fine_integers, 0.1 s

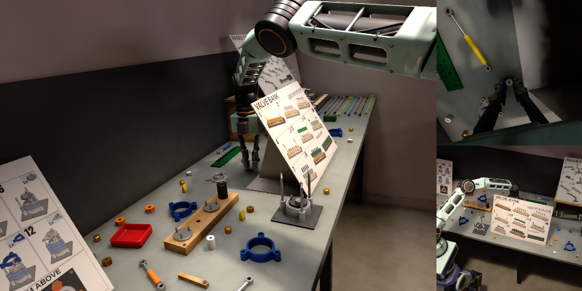R 578 -353 26, 0 0 -100, -100 -5 0, 16. Base. Camera 181 474 411, 50 -80 -31, -86 -49 -12
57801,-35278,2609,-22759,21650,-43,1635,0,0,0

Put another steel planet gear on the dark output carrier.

57801,-35278,5609,-22665,21750,-43,0,-5,3,2
